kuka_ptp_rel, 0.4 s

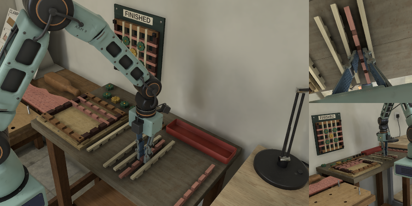R joints 25 26 2 115 -2 39 -22, 430 -175 24, 0 0 -100, 1 -100 0, 16. Torso joints 321. Base. Camera -151 -636 725, 67 50 -55, 62 -78 5

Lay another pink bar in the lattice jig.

PTP_REL {A1 0.00, A2 0.07, A3 0.00, A4 -0.05, A5 0.00, A6 -0.02, A7 0.00}
GRIP(6.1)
